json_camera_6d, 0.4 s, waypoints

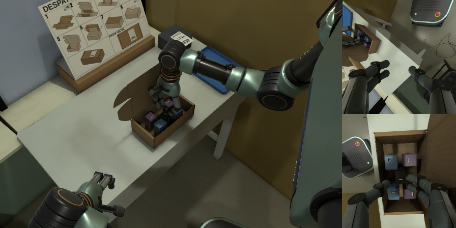R -19 -22 1049, -10 65 75, -72 -57 40, 36, tips 0 -27 145, 12 26 147, -12 25 146. L -165 202 714, 9 14 99, -22 97 -12, 40, tips 0 29 145, 12 -28 146, -12 -28 146. Base. Camera 926, 3 -60 -80
{"right": {"position": [-0.019, -0.022, 1.049], "rotation": [-0.686, 0.498, -0.529, -0.720, -0.569, 0.398], "gripper": 0.036, "thumb": [0.000, -0.027, 0.145], "index": [0.012, 0.026, 0.147], "middle": [-0.012, 0.025, 0.146]}, "left": {"position": [-0.165, 0.202, 0.714], "rotation": [0.972, 0.204, -0.115, -0.218, 0.968, -0.122], "gripper": 0.040, "thumb": [0.000, 0.029, 0.145], "index": [0.012, -0.028, 0.146], "middle": [-0.012, -0.028, 0.146]}, "base": [0.000, 0.000, 0.000]}

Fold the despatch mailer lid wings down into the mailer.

{"right": {"position": [-0.013, -0.035, 1.022], "rotation": [-0.686, 0.499, -0.529, -0.720, -0.566, 0.401], "gripper": 0.036, "thumb": [0.000, -0.027, 0.145], "index": [0.012, 0.025, 0.146], "middle": [-0.012, 0.025, 0.146]}, "left": {"position": [-0.166, 0.202, 0.714], "rotation": [0.972, 0.204, -0.115, -0.218, 0.968, -0.123], "gripper": 0.039, "thumb": [0.000, 0.029, 0.145], "index": [0.012, -0.027, 0.146], "middle": [-0.012, -0.027, 0.146]}, "base": [0.000, 0.000, 0.000]}
